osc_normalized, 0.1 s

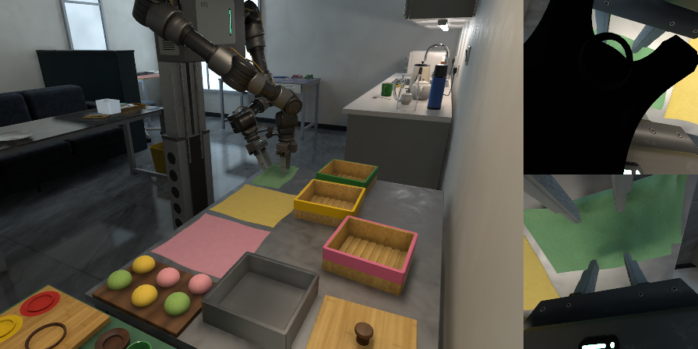R 432 60 40, 0 0 -100, -25 97 0, 46. L 350 40 42, 47 12 -88, 25 -97 0, 46. Base. Camera 1158 -1051 548, -56 73 -38, 80 61 -1

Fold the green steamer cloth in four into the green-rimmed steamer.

[-0.001, -0.001, -0.026, 0.000, 0.000, 0.000, 0.16, 0.010, 0.003, -0.028, 0.000, 0.000, 0.000, 0.16, 0.000, 0.000, 0.000]
